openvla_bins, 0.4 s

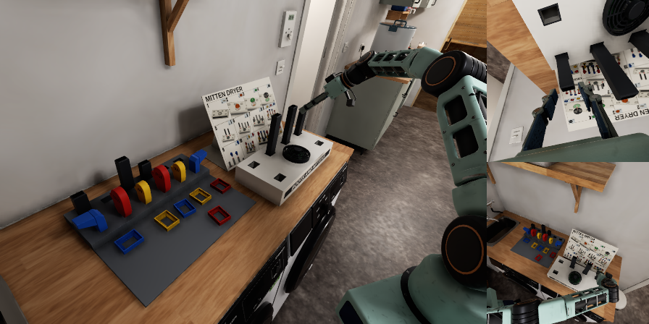R 273 -234 1045, -57 35 74, -62 41 -67, 52. Base. Camera 604, 9 -81 -58

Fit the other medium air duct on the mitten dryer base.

118 103 72 128 128 128 96 128 128 128
